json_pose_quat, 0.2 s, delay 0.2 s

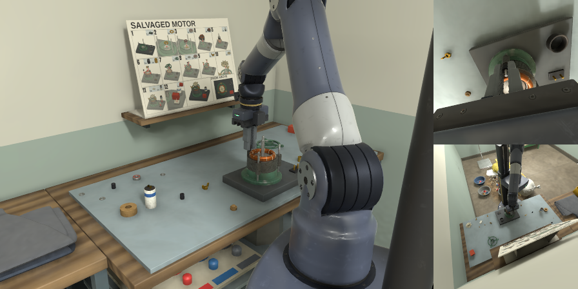R 392 -375 124, 1 0 -100, -33 -94 0, 11. Base. Camera -30 577 514, 46 -82 -35, -87 -49 0
{"arm": {"position": [0.392, -0.375, 0.124], "rotation": [0.001, 0.986, -0.169, 0.004], "gripper": 0.011}, "base": [0.000, 0.000, 0.000]}

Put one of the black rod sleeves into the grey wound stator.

{"arm": {"position": [0.392, -0.375, 0.120], "rotation": [0.000, 0.986, -0.169, 0.005], "gripper": 0.026}}
